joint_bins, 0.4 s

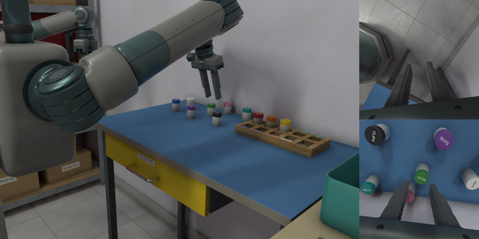R joints 116 7 -116 74 105 -69 62, 745 6 867, 30 -1 -95, 0 100 -1, 43. L joints 119 77 -94 123 109 -106 -2, 422 433 906, 0 0 -100, 77 64 0, 30. Torso joints 486. Base. Camera -170 -836 1155, 63 72 -30, 75 -66 1

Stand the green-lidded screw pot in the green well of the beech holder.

119 128 125 133 118 136 137 85 128 128 128 128 128 128 128 60 128 128 128 128
